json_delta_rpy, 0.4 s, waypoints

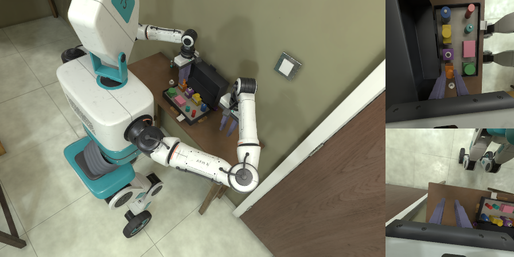R 368 -334 197, 0 0 -100, 4 100 0, 30. L 507 66 100, 0 1 -100, -100 -1 0, 25. Base. Camera -204 -559 980, 48 33 -81, 71 -69 14

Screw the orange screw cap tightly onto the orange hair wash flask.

{"right": {"position": {"x": -0.2, "y": 0.0, "z": 0.6}, "rotation": {"roll": 0.2, "pitch": 0.0, "yaw": -0.5}}, "left": {"position": {"x": 0.0, "y": 0.0, "z": -4.0}, "rotation": {"roll": -0.1, "pitch": -0.1, "yaw": 0.0}, "grip": 0.00}, "base": {"forward": 0.0, "left": 0.0, "turn_left": -0.1}}
